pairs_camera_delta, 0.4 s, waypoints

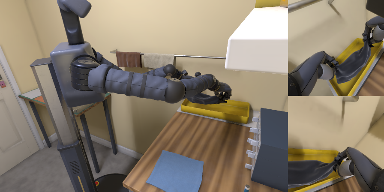R 450 6 1017, 24 71 67, 86 -47 19, 0, tips 12 49 120, 22 58 125, 5 61 125, -13 53 122, -28 55 109. L 316 -34 1121, 37 87 33, -78 48 -40, 0, tips 13 -52 119, 24 -59 126, 2 -59 126, -13 -51 121, -28 -53 109. Base. Camera 768, -8 -89 -44

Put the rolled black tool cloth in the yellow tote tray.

R: position x=+34 y=-18 z=+39 rotation rx=+0.7 ry=-2.0 rz=-3.1 thumb thumb_x=+8 thumb_y=+27 thumb_z=-16 index index_x=-3 index_y=-20 index_z=-10 middle middle_x=+1 middle_y=-13 middle_z=-6 ring ring_x=+0 ring_y=+1 ring_z=+0 little little_x=+0 little_y=+0 little_z=+0 | L: position x=+18 y=-7 z=+20 rotation rx=-0.1 ry=-5.8 rz=-4.6 thumb thumb_x=+7 thumb_y=-23 thumb_z=-15 index index_x=-4 index_y=+23 index_z=-11 middle middle_x=+2 middle_y=+13 middle_z=-7 ring ring_x=+0 ring_y=+0 ring_z=+0 little little_x=+0 little_y=+0 little_z=+0 | base forward=+0 left=+0 turn_left=+0.0
